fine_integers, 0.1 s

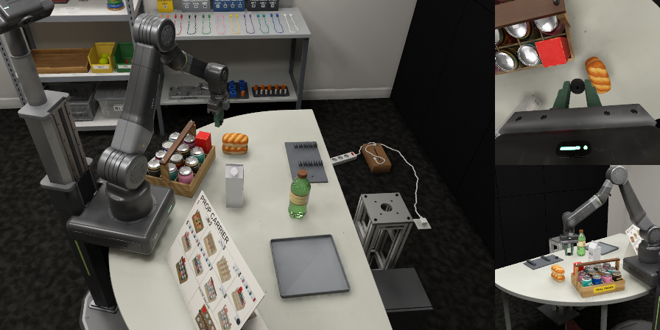R 241 488 197, 1 1 -100, 18 98 1, 26. Base. Camera 649 -879 1184, -15 74 -65, 98 22 2
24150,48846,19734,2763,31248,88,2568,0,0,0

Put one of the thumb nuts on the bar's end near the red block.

18199,49083,20978,-245,31374,80,1588,4,-6,-1
